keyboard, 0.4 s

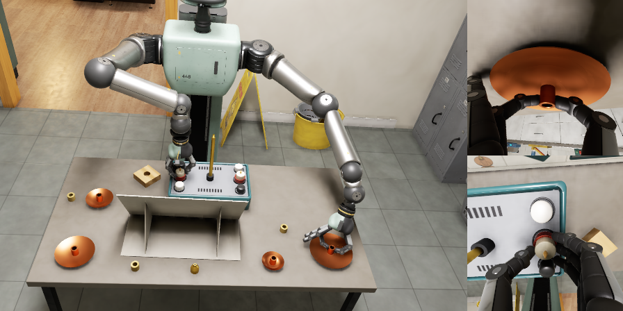R -104 1135 1216, 1 100 1, -100 1 -4, 31, tips 0 -25 146, 23 20 146, 0 24 147, -23 20 147. L 474 1229 942, -24 86 -44, 89 1 -46, 17, tips 0 21 128, 23 -99 133, 0 -13 130, -23 -95 136. Base. Camera 1245, 6 65 76, 100 -9 0

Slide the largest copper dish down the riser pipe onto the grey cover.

R> d1 r13 z4 thumb 0 -4 1 index 0 1 0 middle 0 4 0 ring 0 1 0 L> x15
